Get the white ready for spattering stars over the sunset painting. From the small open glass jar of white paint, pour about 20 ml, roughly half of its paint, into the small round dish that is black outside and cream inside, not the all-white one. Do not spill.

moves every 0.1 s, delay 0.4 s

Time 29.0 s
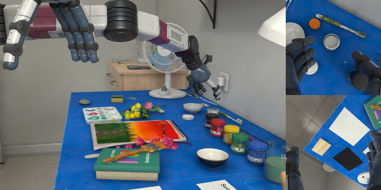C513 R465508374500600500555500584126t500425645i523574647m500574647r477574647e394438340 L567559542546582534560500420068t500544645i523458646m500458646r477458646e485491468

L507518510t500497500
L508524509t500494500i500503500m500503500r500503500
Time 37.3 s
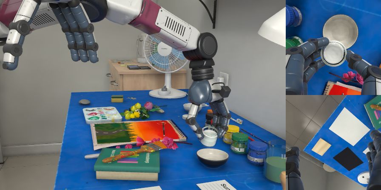C513 R465508374500600500555500584126t500425645i523574647m500574647r477574647e394438340 L548565447515599492408511463037t500528645i523483646m500474646r477480647e472478421

hold
hold
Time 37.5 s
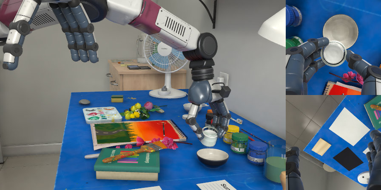C513 R465508374500600500555500584126t500425645i523574647m500574647r477574647e394438340 L548565447515599492408511462037t500528645i523483646m500474646r477480647e472478421

hold
hold
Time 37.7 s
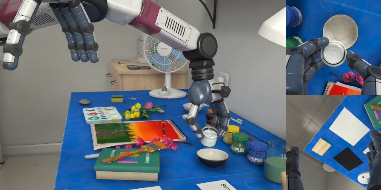C513 R465508374500600500555500584126t500425645i523574647m500574647r477574647e394438340 L548565447515599492408511463037t500528645i523483646m500474646r477480647e472478421

hold
hold
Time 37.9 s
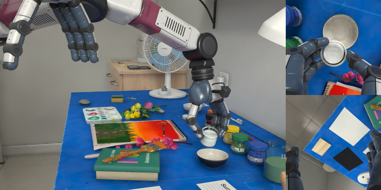C513 R465508374500600500555500584126t500425645i523574647m500574647r477574647e394438340 L548565447515599492408511462037t500528645i523483646m500474646r477480647e472478422

hold
hold
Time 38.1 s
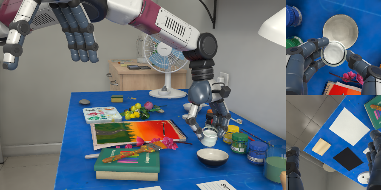C513 R465508374500600500555500584126t500425645i523574647m500574647r477574647e394438340 L548565447515599492408511462037t500528645i523483646m500474646r477480647e472478422

hold
hold
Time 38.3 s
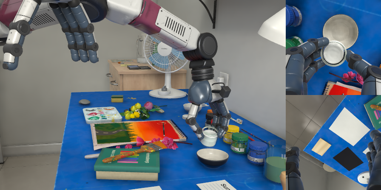C513 R465508374500600500555500584126t500425645i523574647m500574647r477574647e394438340 L548565447515599492408511462037t500528645i523483646m500474646r477480647e472478422

hold
hold
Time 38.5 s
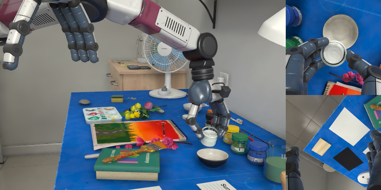C513 R465508374500600500555500584126t500425645i523574647m500574647r477574647e394438340 L548565447515599492408511462037t500528645i523483646m500474646r477480647e472478422

hold
hold
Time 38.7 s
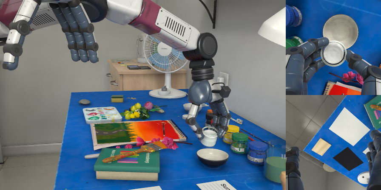C513 R465508374500600500555500584126t500425645i523574647m500574647r477574647e394438340 L548565447515599492408511462037t500528645i523483646m500474646r477480647e472478422

hold
hold
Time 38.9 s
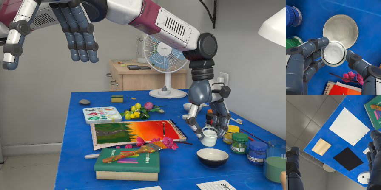C513 R465508374500600500555500584126t500425645i523574647m500574647r477574647e394438340 L548565447515599492408511462037t500528645i523483646m500474646r477480647e472478422

hold
hold
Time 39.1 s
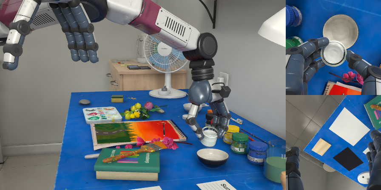C513 R465508374500600500555500584126t500425645i523574647m500574647r477574647e394438340 L548565447515599492408511462037t500528645i523483646m500474646r477480647e472478422

hold
hold
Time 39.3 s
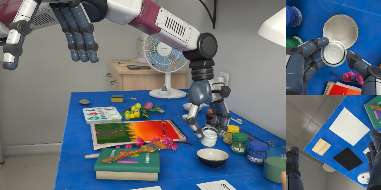C513 R465508374500600500555500584126t500425645i523574647m500574647r477574647e394438340 L548565447515599492408511463037t500528645i523483646m500474646r477480647e472478422

hold
hold
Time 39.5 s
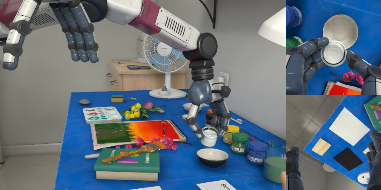C513 R465508374500600500555500584126t500425645i523574647m500574647r477574647e394438340 L548565447515599492408511462037t500528645i523483646m500474646r477480647e472478422

hold
hold
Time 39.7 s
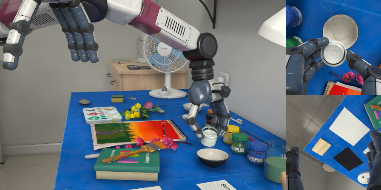C513 R465508374500600500555500584126t500425645i523574647m500574647r477574647e394438340 L548565447515599492408511463037t500528645i523483646m500474646r477480647e472478422

hold
hold
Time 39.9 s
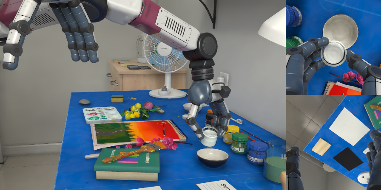C513 R465508374500600500555500584126t500425645i523574647m500574647r477574647e394438340 L548565447515599492408511462037t500528645i523483646m500474646r477480647e472478422

hold
hold
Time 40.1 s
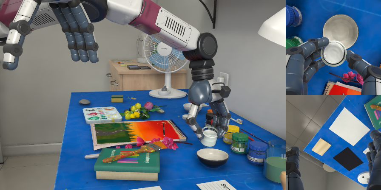C513 R465508374500600500555500584126t500425645i523574647m500574647r477574647e394438340 L548565447515599492408511463037t500528645i523483646m500474646r477480647e472478422

hold
hold
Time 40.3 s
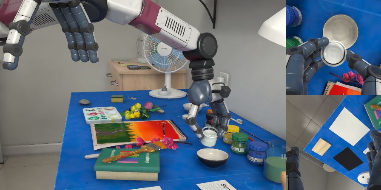C513 R465508374500600500555500584126t500425645i523574647m500574647r477574647e394438340 L548565447515599492408511462037t500528645i523483646m500474646r477480647e472478422

hold
hold
